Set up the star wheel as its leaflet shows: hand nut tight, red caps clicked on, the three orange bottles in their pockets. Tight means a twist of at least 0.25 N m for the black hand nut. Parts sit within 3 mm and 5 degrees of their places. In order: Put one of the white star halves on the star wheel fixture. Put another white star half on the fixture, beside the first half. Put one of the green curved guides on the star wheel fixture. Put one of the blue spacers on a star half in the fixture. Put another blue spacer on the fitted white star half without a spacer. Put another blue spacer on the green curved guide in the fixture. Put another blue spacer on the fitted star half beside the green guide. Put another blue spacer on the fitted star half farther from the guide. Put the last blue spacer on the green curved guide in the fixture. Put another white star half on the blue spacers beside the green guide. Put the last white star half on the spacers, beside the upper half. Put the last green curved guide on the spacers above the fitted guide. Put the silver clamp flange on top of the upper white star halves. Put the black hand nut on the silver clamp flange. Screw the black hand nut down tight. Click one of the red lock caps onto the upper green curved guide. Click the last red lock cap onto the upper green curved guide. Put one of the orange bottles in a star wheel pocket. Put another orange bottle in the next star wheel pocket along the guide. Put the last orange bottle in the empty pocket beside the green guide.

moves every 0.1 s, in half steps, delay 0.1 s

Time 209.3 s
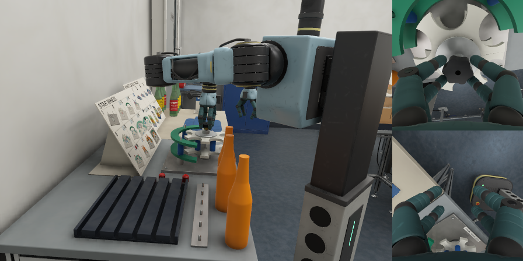C517 R566582580504600500576498435045t519469631i519531631m481531631r481469631e637513561 L512580519498600500523501597038t519528631i519474631m481474631r481526631e472522454

L499500498502406499500
L498498496503376501500t500498500e499502498
L500498496502362499500
L500498496502356499500
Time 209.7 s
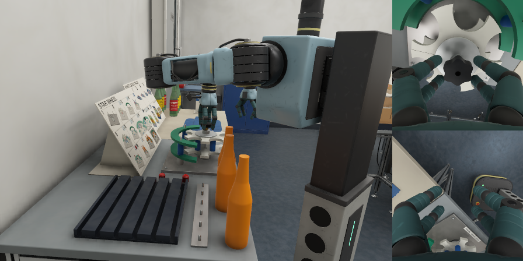C517 R566582580504600500576497435045t519469631i519531631m481531631r481469631e637513561 L511580519498600500473500596046t518531631i519469631m481470631r481530631e472524453

L501500497502356499500
L501500497500356500500
L499500498500356500500
L499500498500356500500e503508501
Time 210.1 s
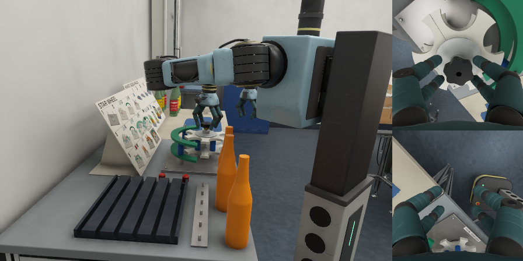C517 R566582580504600500576497435045t519469631i519531631m481531631r481469631e637513561 L511580519499600500411499546045t518530631i519469631m481470631r481530631e472525453

L498500496503354501500
L500498496503356501500
L500498496503356501500
L499498498502356499500
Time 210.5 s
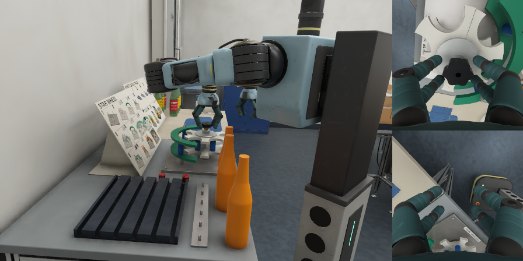C517 R566582580504600500576497435045t519469631i519531631m481531631r481469631e637512561 L511580519498600500406498467045t518530631i519469631m481470631r481530631e473527453

L499500498502356499500
L499498498502356499500e504514500
L501500497503356501500
L501498497503356501500
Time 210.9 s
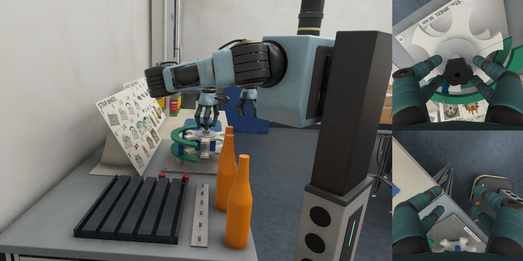C517 R566582580504600500576497435045t519469631i519531631m481531631r481469631e637512561 L511580519499600499459499409045t518530631i519469631m481470631r481530631e473530453

L500500496503356501500
L500500496502354499500e504516498
L499500498502354499500
L501498497503356501500
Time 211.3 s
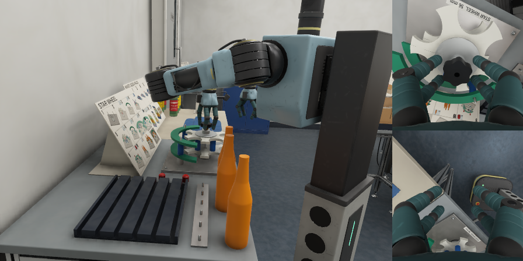C517 R566582580504600500576497435045t519469631i519531631m481531631r481469631e637512561 L511580519499600499539500408045t518530631i519469631m481470631r481530631e474532453

L501498497503356501500
L500498496503356501500
L500500496503356501500e505520497
L498500496503356501500
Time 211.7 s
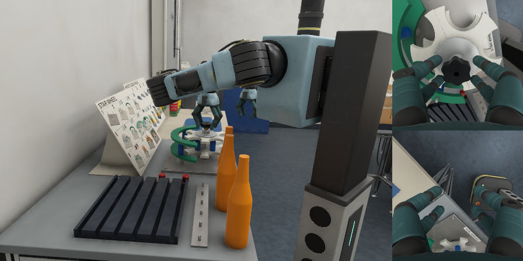C517 R566582580504600500576497435045t519469631i519531631m481531631r481469631e637512561 L511580519499600499594501466045t518530631i519469631m481470631r481530631e475536453

L499500498503356501500t500494500i500506500m500505500r500494500
L499498498503356501500t500488500i500512500m500511500r500488500
L501498497503362501500i500512500m500511500r500488500
L500500496502396499500t500489500i500512500m500511500r500488500
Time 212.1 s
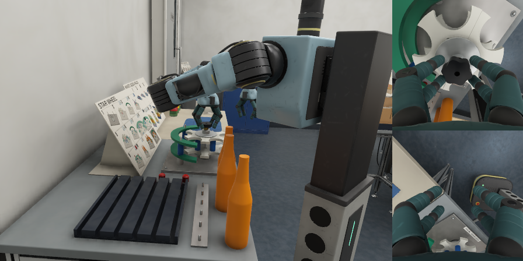C517 R566582580504600500576497435045t519469631i519531631m481531631r481469631e637513561 L511580519499600499589501545032t518523631i519475631m481475631r481524631e477539453

L500500496500438500500t500496498i500506498m500507498r500494498e504506500
L500500496500476500500t500485494i500520491m500522491r500481491
L500500496500498500500t500476488i500533481m500535481r500469482
Lt500473487i500535480m500537479r500467480
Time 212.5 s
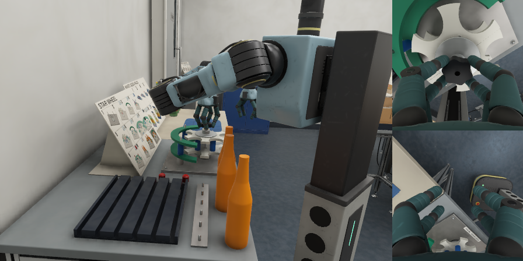C517 R566582580504600500576497435045t519469631i519531631m481531631r481469631e637512561 L511580519499600499568501573025t519522631i519480630m481479631r481517630e478542453

Lr500468481
Lt499475488
Lt499476489
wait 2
L501498497500546500500
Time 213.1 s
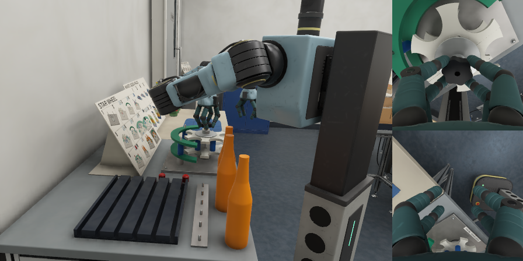C517 R566582580504600500576497435045t519469631i519531631m481531631r481469631e637512561 L511580519499600499569501572023t519521630i519481630m481479630r481516630e478541452

L501498497500592500500
L501498497500628500500
L501498497500640500500
L501498497498644501500e488470503
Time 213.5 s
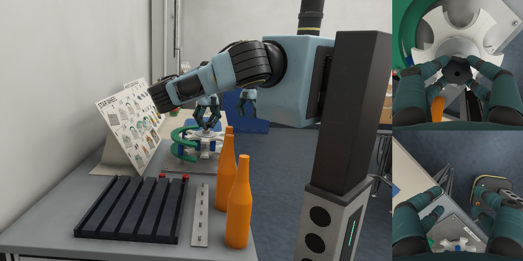C517 R566582580504600500576497435045t519469631i519531631m481531631r481469631e637512561 L511580519499600499591501540023t519520630i519481630m481479630r481516630e477540453

L501498497498646501500
L501498497497646499500
L501498497497646499500
L501498497497646499500
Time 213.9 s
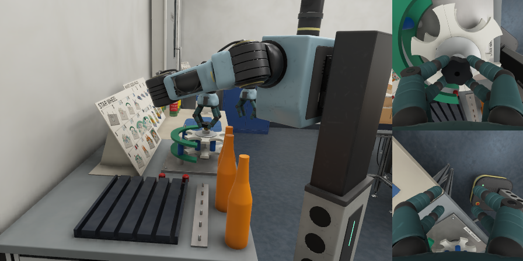C517 R566582580504600500576497435045t519469631i519531631m481531631r481469631e637512561 L511580519498600500592502461023t519520630i519481630m481479630r481516630e475535453

L504498498497644499500
L504498498497644499500
L504498498497646499500e495476504
L503498497497646499500
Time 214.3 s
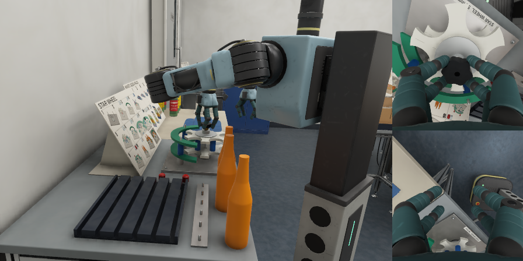C517 R566582580504600500576497435045t519469631i519531631m481531631r481469631e637512561 L511580519498600500534500406023t519520630i519481630m481479630r481516630e474533453

L503498497498646501500
L505498496498646501500
L505498496498646501500
L505498496498646501500
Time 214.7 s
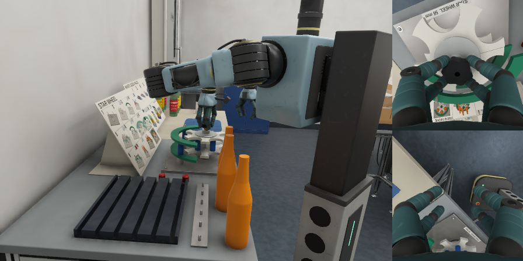C517 R566582580504600500576497435045t519469631i519531631m481531631r481469631e637512561 L511580519498600500454499411023t519520630i519481630m481479630r481517630e473529453

L505498496498646501500t499476489i501533481m501536480r501469482
L505498496496646502500e497478503
L504498494496646502500
L504498494496646502500
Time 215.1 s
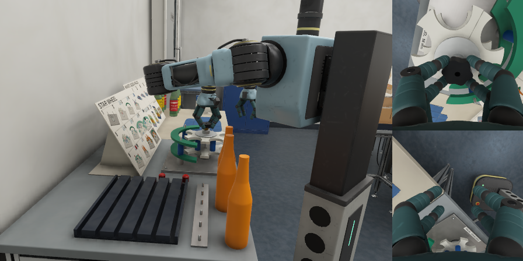C517 R566582580504600500576497435045t519469631i519531631m481531631r481469631e637512561 L511580519499600500404499473023t519520630i519481630m481480630r481517630e473527453

L504498494498646501500
L502498495498644501500
L502498495498644501500
L502498495498646501500
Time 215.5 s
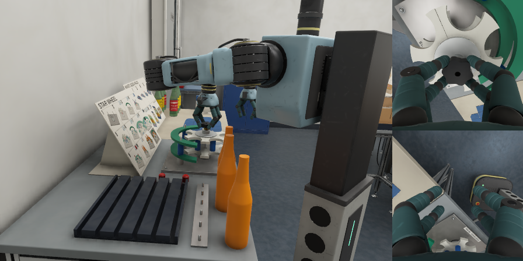C517 R566582580504600500576497435045t519469631i519531631m481531631r481469631e637512561 L511580519499600500415499552023t519521630i519481630m481480630r481517630e472525453

L502498495498646501500e499486503
L502498495498646501500
L500498496498638501500t499481493i501526488m501528487r501475488
L500498496500604500500t500493498i500509497m500510497r500491497
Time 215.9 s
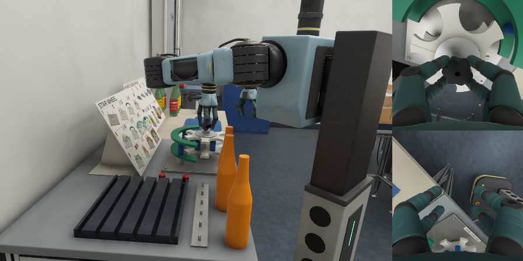C517 R566582580504600500576497435045t519469631i519531631m481531631r481469631e637513561 L511580519499600499480500598023t519521630i519481630m481480630r481517630e472523454

L500498496501562502500t500501500i500499500m500499500r500501500
L500498496501524502500t500503500i500497500m500497500r500503500
L500498496501502502500t500505500i500496500m500495500r500505500
L500498496500492500500t499509500i500491500m500491500r500511500
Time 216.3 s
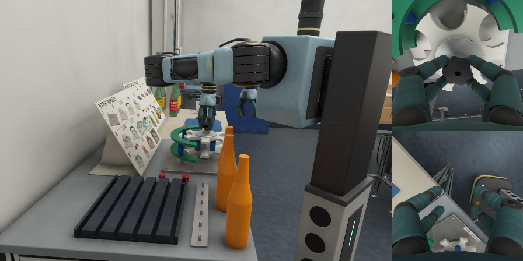C517 R566582580504600500576497435045t519469631i519531631m481531631r481469631e637513561 L511580519499600500525501597028t519523630i519479630m481478630r481519630e472522454

L501500497500482500500t499509501i500490501r500513501
L499500498502446499500t499504501i500493501m500495501r500508501
L499500498502406499500e500502500
L499498498503376501500
